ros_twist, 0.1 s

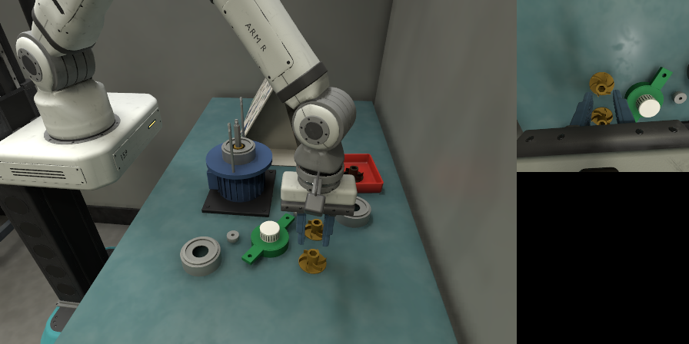R 602 -215 68, 0 -1 -100, -100 -1 0, 30. Base. Camera 581 -628 491, -14 81 -57, 99 15 -3

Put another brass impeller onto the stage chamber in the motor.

twist: {linear: {x: 0.005, y: 0.003, z: -0.052}, angular: {x: 0.00, y: 0.00, z: 0.00}}
gripper: {position: 0.030}
cmd_vel: {linear: {x: 0.000, y: 0.000}, angular: {z: 0.00}}
